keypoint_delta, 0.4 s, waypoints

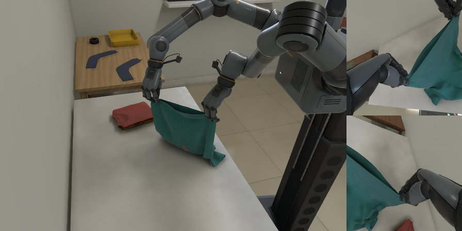R -62 609 976, 9 98 20, -42 22 -88, 0, tips 15 39 124, 24 51 125, 6 48 125, -13 48 121. L 162 603 850, 15 98 14, 74 -21 64, 0, tips 16 -41 125, 24 -54 126, 6 -51 126, -13 -48 121. Base. Camera 1671, 1 58 81, 100 -2 0

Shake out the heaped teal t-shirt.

R485532473499500499500499498t504522491i499486494m500494497r500500500 L485530473499501498498501499t503476490i499514494m500509495r500499500 B500500500
